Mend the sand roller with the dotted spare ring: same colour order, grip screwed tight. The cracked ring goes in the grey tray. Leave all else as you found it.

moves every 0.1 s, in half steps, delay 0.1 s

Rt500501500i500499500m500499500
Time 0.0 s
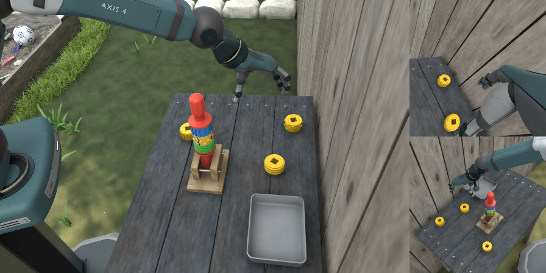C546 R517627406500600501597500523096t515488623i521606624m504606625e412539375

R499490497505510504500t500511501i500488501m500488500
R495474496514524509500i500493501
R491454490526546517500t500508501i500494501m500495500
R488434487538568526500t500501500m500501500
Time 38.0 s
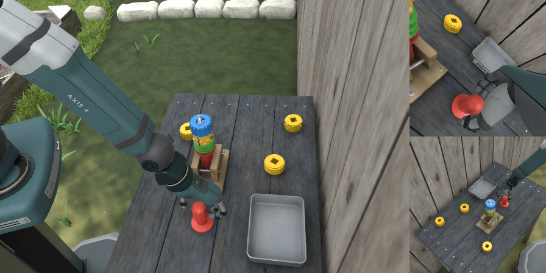C546 R476667356474596506595527485052t515513624i522580625m504580626e408536359

R502386530499492496500m500506500
R503388552499484491500t500495500
R505402576498478487500i500502500
R507416596499472485500
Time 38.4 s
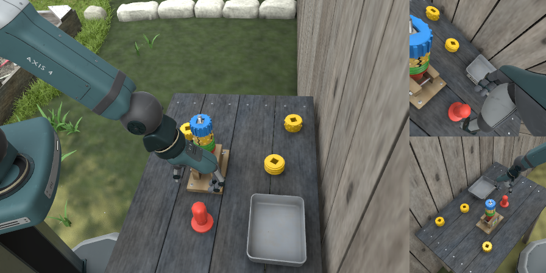C546 R476646362478597504597522491061t515509624i521585625m504585626e394529362

R509430609500470481500
R507440613501470479500
R505454606502472482500
R506474593501476484500t500501500i500499500
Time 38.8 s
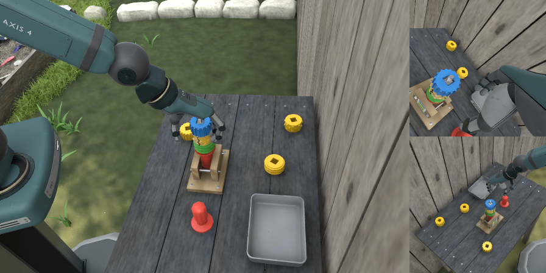C546 R479630382491600500599509512063t515508624i521586625m504586626e382526366

R504514567502484488500t500506500i500496500m500498500
R503550541502490494500t500503500i500497500m500497500
R502560520t500506500i500496500
R499552508i500495500m500495500
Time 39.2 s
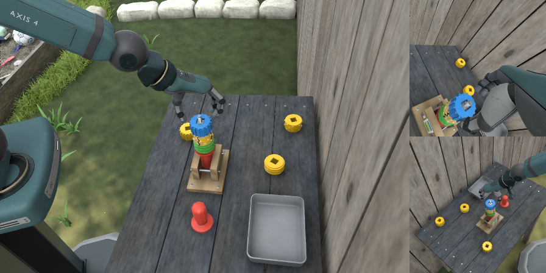C546 R480633396499600499597501525057t515511624i521583625m504584626e386527369

R499530504t500504500i500495500m500495500
R499510502501500498500t500499500i500495500m500495500
Ri501500500m500494500
Ri500501500m500494500
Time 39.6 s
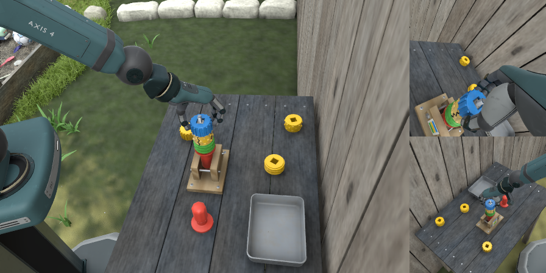C546 R480638397500600500597500525051t515513624i521579625m504579626e389528370

Rt500501500i500499500m500499500
Rt501508500i500495500m500499499
Rt501514499i500491499m500497499
Rt501517498i500490499m500494499
Rm500494499
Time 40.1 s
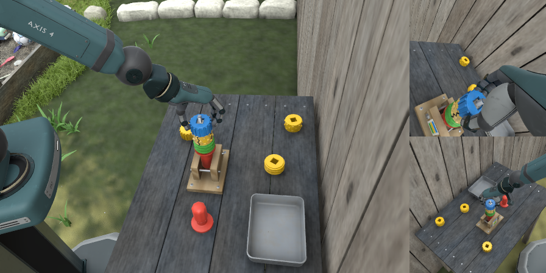C546 R480638397500600500597500525048t515514624i521577625m504577626e389528370

Rt501517497i499489498m500492498
hold
hold
R501478498
R500450500
